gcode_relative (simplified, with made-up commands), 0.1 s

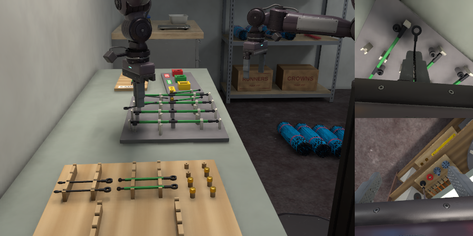R 352 -148 81, 0 0 -100, 0 100 0, 110. L 424 408 84, 0 0 -100, 96 -30 0, 2. Base. Camera -298 1130 412, 59 -73 -35, -78 -63 0

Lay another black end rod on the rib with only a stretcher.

T2 G91 G1 X8.0 Y-17.5 Z0.0 A0.0 B0.1 C-8.3 S0.0
